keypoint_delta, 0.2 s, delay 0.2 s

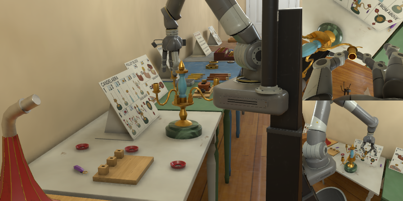R 94 305 1836, 1 100 1, -16 -1 99, 16, tips 0 -22 175, 30 95 176, 0 18 177, -30 95 176. Base. Camera 1374, -1 24 97, 100 5 0

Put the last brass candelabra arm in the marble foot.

R499509508499498504504500475t500530485i500500500m500458476r500500500
